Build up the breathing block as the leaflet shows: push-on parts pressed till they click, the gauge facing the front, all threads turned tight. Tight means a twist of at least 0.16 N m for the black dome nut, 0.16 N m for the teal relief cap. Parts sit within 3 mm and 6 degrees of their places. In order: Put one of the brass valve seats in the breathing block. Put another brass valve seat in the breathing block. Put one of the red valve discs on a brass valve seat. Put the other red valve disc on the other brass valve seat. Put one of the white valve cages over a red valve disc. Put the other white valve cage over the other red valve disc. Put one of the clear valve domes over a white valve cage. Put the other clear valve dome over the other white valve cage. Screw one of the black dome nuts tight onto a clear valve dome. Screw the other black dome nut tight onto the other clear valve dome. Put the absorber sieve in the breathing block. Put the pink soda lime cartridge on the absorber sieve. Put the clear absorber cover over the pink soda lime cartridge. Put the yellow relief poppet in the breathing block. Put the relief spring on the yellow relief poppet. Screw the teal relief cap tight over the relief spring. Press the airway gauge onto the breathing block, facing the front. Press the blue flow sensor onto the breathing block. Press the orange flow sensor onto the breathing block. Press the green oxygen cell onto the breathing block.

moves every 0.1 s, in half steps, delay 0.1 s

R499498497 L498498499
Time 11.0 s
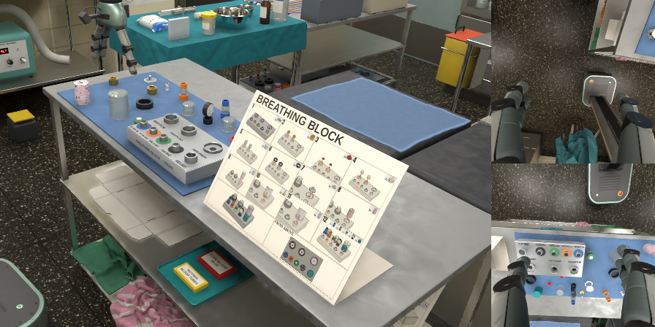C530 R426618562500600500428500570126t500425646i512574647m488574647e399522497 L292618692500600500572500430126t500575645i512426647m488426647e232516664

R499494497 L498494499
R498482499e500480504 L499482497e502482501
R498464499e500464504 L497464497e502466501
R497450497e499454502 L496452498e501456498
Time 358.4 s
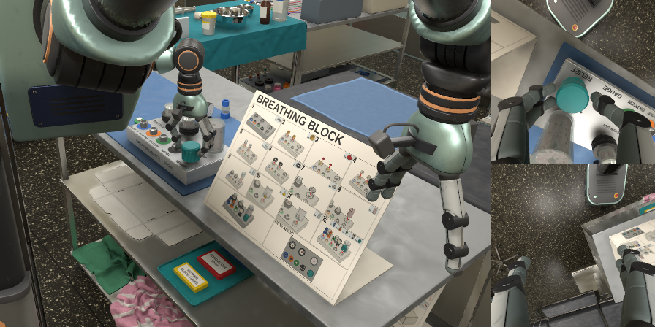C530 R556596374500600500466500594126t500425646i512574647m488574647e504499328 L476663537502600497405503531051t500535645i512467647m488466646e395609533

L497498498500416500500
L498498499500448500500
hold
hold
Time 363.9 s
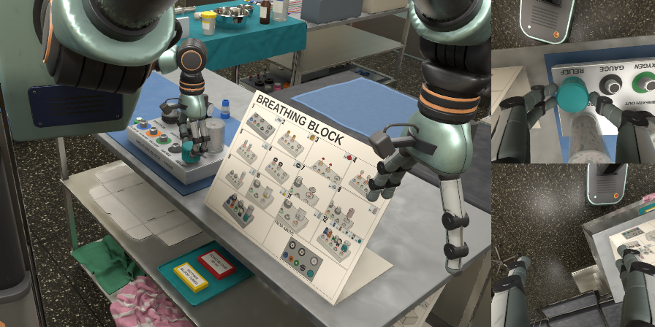C530 R556596374500600500466500594126t500425646i512574647m488574647e504499328 L476663537500600496447503585043t500531645i512471646m488471646e397611532

Lt500501500
Lt500499500i500501500m500500501
Lt500491498i500506499m500506499
Lt500481495i500512497m500512497
Lt500476492i500517495m500517495
hold
L498498499500506500500t500477493i500518495m500518495
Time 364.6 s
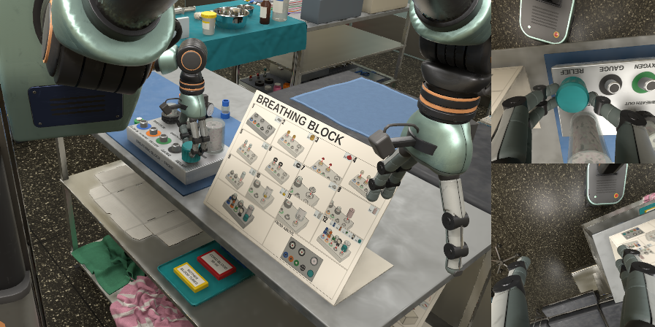C530 R556596374500600500466500594126t500425646i512574647m488574647e504500328 L476663537500600496447503585039t500529645i512472646m488472647e397611532

L498498499500520500500
L500498500500530500500
L498498499500536500500
L496498499500528500500
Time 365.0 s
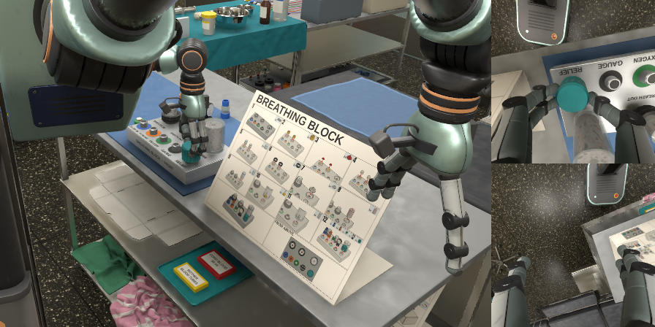C530 R557596374500600500466500594126t500425646i512574647m488574647e504500328 L476663537499600496460503592038t500528645i512472646m488474646e398611532

L494498498500516500500t500478492i500520494m500515495
hold
hold
Lt500483495i500515496m500511497
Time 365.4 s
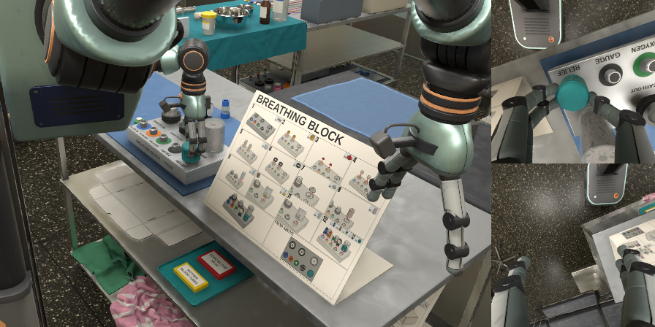C530 R557596374500600500466500594126t500425646i512574647m488574647e504500328 L477663537499600497468503595038t500528645i512471647m488475646e398612532

Lt500494499i500505499m500504499
Lt500501500i500499500m500499500
Lt500502500i500498500m500498500
L493498500500504500500t500503500i500497500m500497500
Lt500504500i500496500m500496500
Lt500506500i500496500m500492500
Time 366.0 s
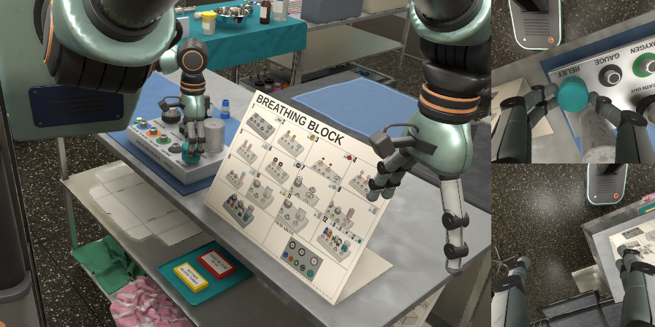C530 R556596374500600500466500594126t500425646i512574647m488574647e504500328 L476663537499600497470503595045t500532645i512469647m488471646e397611532

Lt500504500m500492500
Li500498500m500495500
Lm500499500
L500496500
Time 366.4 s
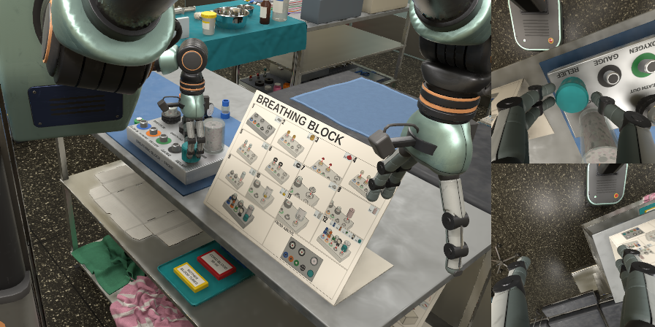C530 R556596374500600500466500594126t500425646i512574647m488574647e504499328 L476663537499600497470503595054t500536645i512465647m488464646e397611532

L498484499504498498500
L498470499507496497500
L497462498
L498462499
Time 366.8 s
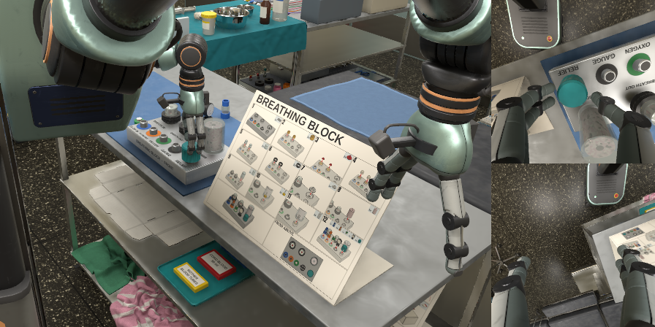C530 R556596374500600500466500594126t500425646i512574647m488574647e504499328 L476658537500600500468500595054t500536645i512465647m488465646e397610534

L497476500
hold
hold
hold
B500501500
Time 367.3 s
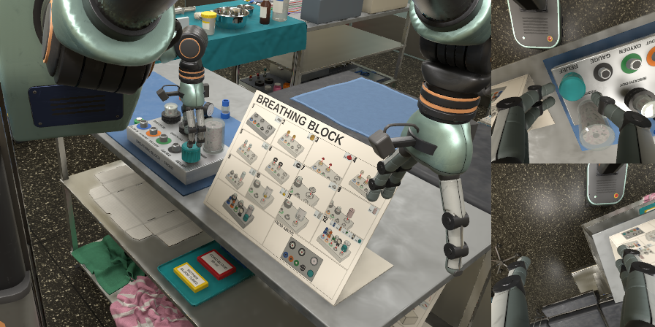C530 R556596374500600500466500594126t500425646i512574647m488574647e504500328 L476655537500600500468500595054t500536645i512465647m488465646e397608537

B496509499
B490522499
L495500504501500498500 B484535498
B481540498
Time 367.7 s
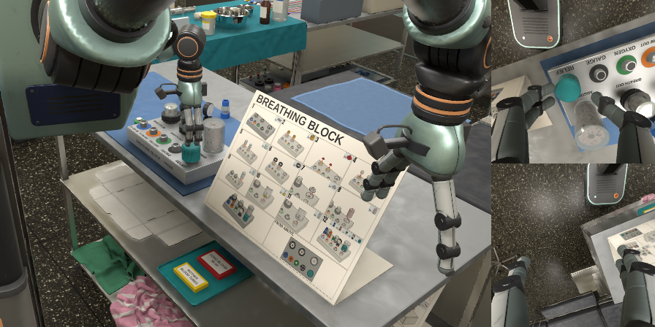C530 R552597378499600501467499594126t500425646i512574647m488574647e497499334 L471655542500600501468499595054t500536645i512465647m488465646e391608543

B484535498
B489523499
hold
hold
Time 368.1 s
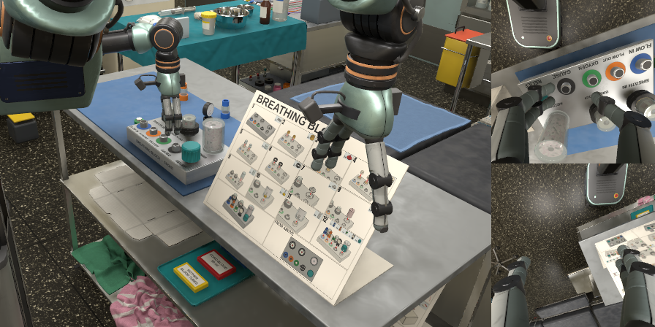C530 R539595391501600499467501594126t500425646i512574647m488574647e489500343 L460656554501600499469501595054t500536645i512465647m488465646e383608551

hold
hold
hold
hold
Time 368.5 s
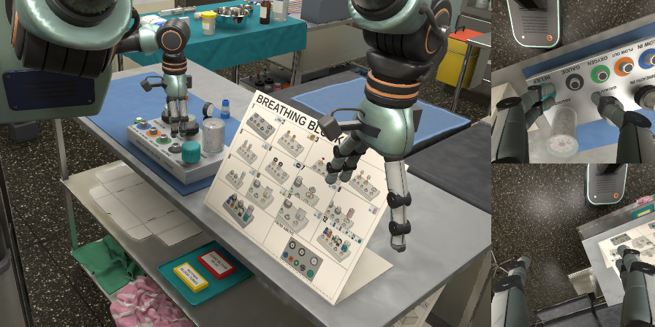C530 R544597386499600500467499594126t500425646i512574647m488574647e489500342 L464655549500600501469499595054t500536645i512465647m488465646e384608550

hold
hold
hold
hold
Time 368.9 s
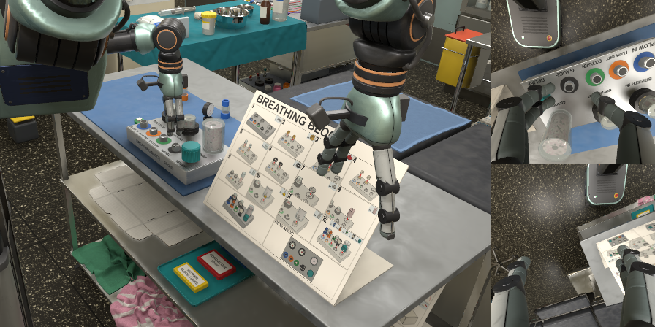C530 R542596388500600500467500594126t500425646i512574647m488574647e489499342 L462656551500600500469500595054t500536645i512465647m488465646e384608551

L507488525500492500500t500497500i500503500m500503500
L513480558500484500500t500495500i500505500m500505500
L520482590500476500500
L529492605500470500500t500495500i500505500m500505500
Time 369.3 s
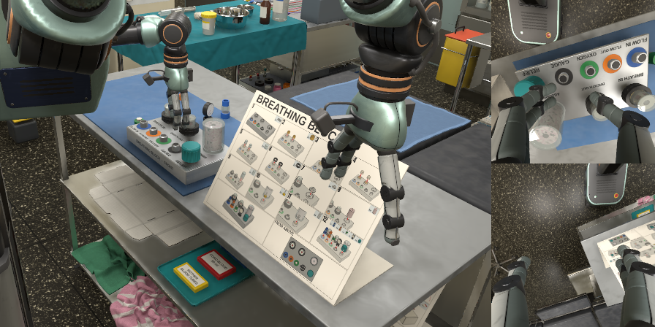C530 R542596387500600500467500594126t500425646i512574647m488574647e489500342 L466653561500600500459500591047t500532645i512469647m488468647e387601560

L534496609500466500500t500495500i500505500m500505500
L533496606500464500500t500499500i500501500m500501500
L533498606501462498500t500491498i500507499m500507499
L532500605501462498500t500498500i500502500m500502500
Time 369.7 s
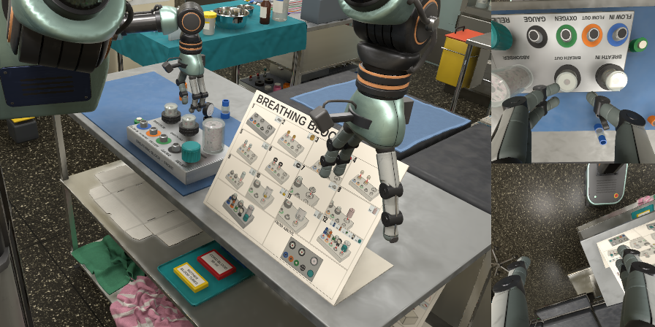C530 R542596388500600500467500594126t500425646i512574647m488574647e489500342 L474653585500600499437500577038t500528645i512473647m488472646e396599566

L529504605503464499500t500491498i500507499m500507499
L529510605503466499500t500502501i500499500m500499500
L529524598503468499500t500503501
L528534590503470499500
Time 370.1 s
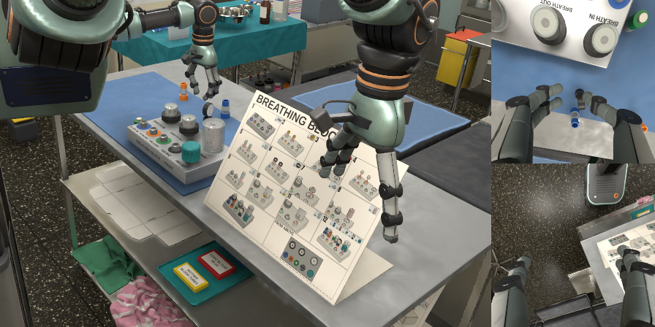C530 R542596388500600500467500594126t500425646i512574647m488574647e489500342 L480655607500600500419500559032t500525645i512476646m488475646e412600567

L518542559502480501500
L509540526502490501500
L501524506503496499500
hold
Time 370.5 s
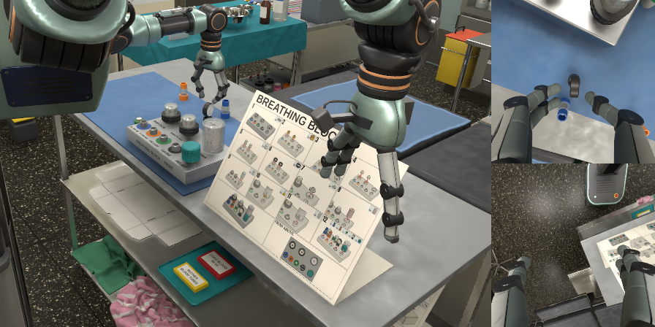C530 R542596388500600500467500594126t500425646i512574647m488574647e489500342 L483663615499600499413500550036t500527646i512474646m488474646e422600565

L496498499
hold
L498504499t500496500i500503501m500503501
L497522501t500495500i500504501m500504501
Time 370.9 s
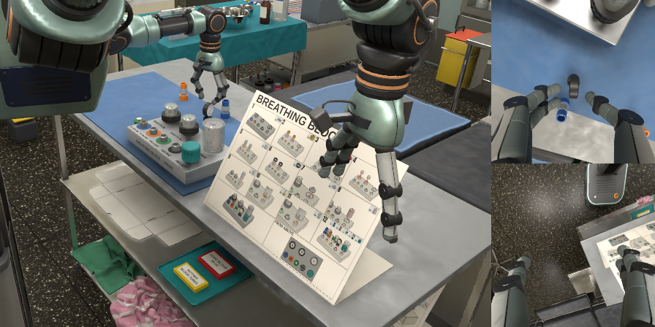C530 R542596388500600500467500594126t500425646i512574647m488574647e489500342 L483663616500600500413500550035t500526646i512475646m488474646e421600565

L496538502500498500500t500495500i500505500m500504500
L497538501t500495500i500506500m500506500
L498528499t500495500i500506500m500506500
L498514499t500495500i500505500m500505500
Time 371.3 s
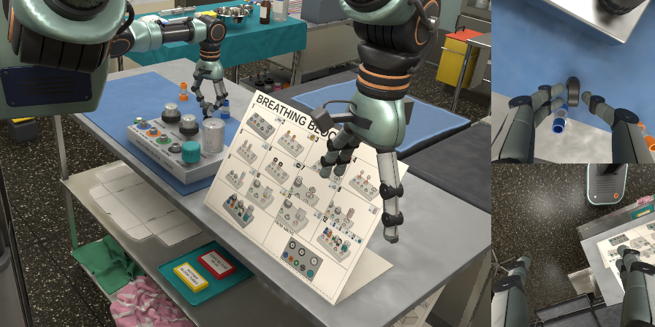C530 R542596388500600500467500594126t500425646i512574647m488574647e489500342 L483671616500600500413500549022t500520646i512481647m488480647e424602563

Lt500495500i500506500m500506500
Lt500495500i500506500m500506500
Lt500495500i500506500m500506500
Lt500499499i500502499m500501499
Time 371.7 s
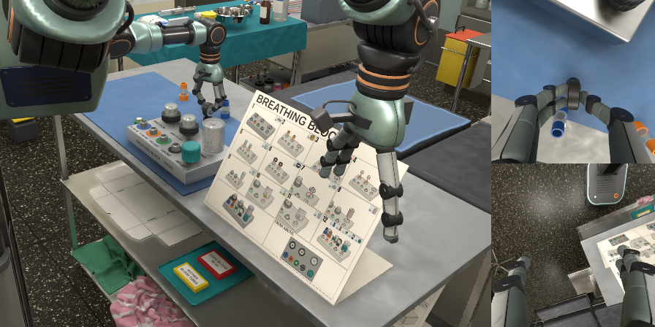C530 R542596388500600500467500594126t500425646i512574647m488574647e489500342 L483672616500600500413500549013t500516646i512486648m488485647e424602563

Lt500489495i500508496m500508496
Lt500480490i500515493m500515493
Lt500474486i500520491m500520491
L497498498i500520491
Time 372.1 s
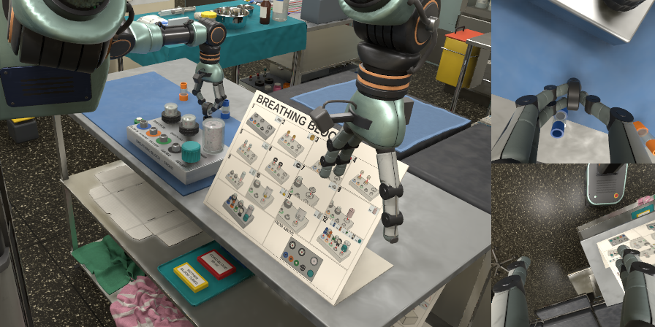C530 R542596388500600500467500594126t500425646i512574647m488574647e489500342 L483672616500600500413500549010t500514645i512487646m488486646e424602563

hold
L498480499500506500500
L498450499501516498500
L496420495501532498500
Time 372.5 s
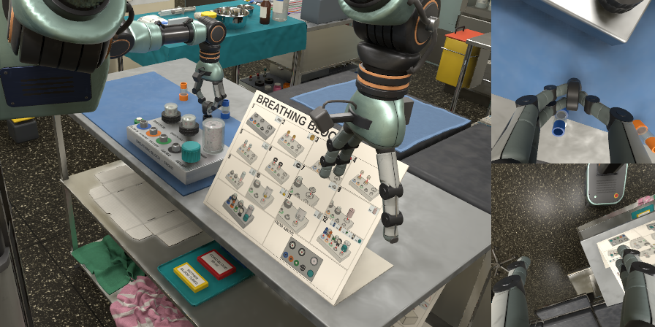C530 R542596388500600500467500594126t500425646i512574647m488574647e489500342 L483667616500600500416500554010t500513645i512487646m488486646e422601564

L491402484500548500500
L486400464500560500500
L480416437500566500500
L473438413499572502500
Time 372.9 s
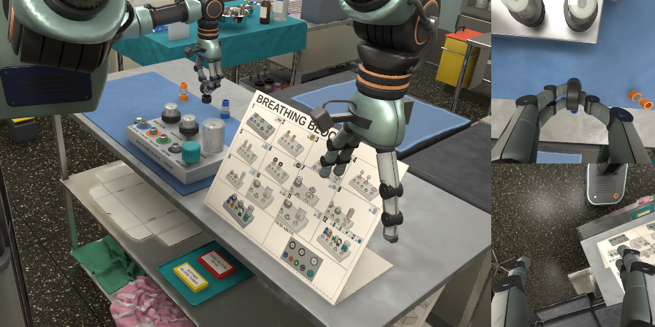C530 R542596388500600500467500594126t500425646i512574647m488574647e489500342 L481648609501600501443499582010t500513645i512487646m488486646e411597569

L470460396497576501500
L467480390497576501500
L467492390499576502500
L467496390499578502500
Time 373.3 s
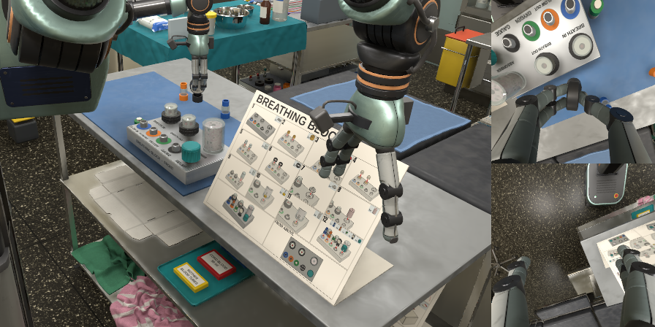C530 R542596388500600500467500594126t500425646i512574647m488574647e489500342 L474643587500600501495499600010t500513644i512487646m488486646e396593570

L468498388498578499500
L469500391498574499500
L468502392497570501500
L470514396499566502500
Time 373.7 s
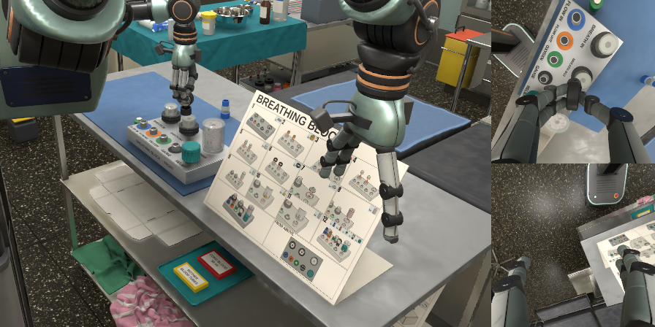C530 R542596388500600500467500594126t500425646i512574647m488574647e489500342 L468643563501600500549499587010t500513644i512487646m488486646e388594567

L476534412500560500500
L482548439500546500500
L489552470499532502500
L496540492499518502500
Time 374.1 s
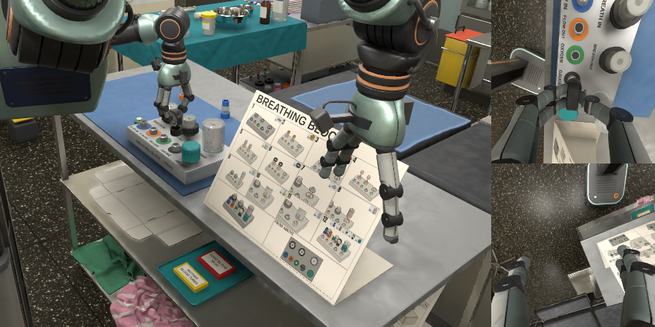C530 R542596387500600500467500594126t500425646i512574647m488574647e489499342 L464651550501600500574499567010t500513644i512487646m488486646e386606554

hold
hold
L499498502
hold
